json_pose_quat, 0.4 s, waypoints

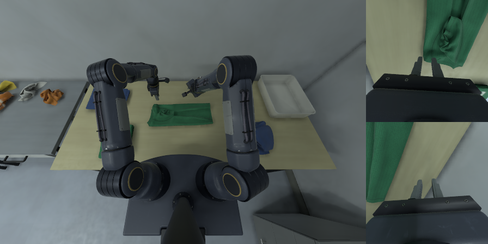R 661 -55 134, 59 18 -78, 59 57 58, 24. L 605 182 122, 0 0 -100, -100 -5 0, 24. Base. Head 0 62. Camera 39 0 813, 47 0 -88, 0 -100 0
{"right": {"position": [0.661, -0.055, 0.134], "rotation": [0.242, 0.407, 0.852, 0.224], "gripper": 0.024}, "left": {"position": [0.605, 0.182, 0.122], "rotation": [0.001, 0.724, -0.689, 0.001], "gripper": 0.024}, "base": [0.000, 0.000, 0.000], "head": [-0.002, 1.083]}

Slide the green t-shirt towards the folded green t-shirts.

{"right": {"position": [0.667, -0.107, 0.111], "rotation": [0.255, 0.264, 0.929, 0.048]}, "left": {"position": [0.606, 0.182, 0.122]}, "head": [0.000, 1.083]}
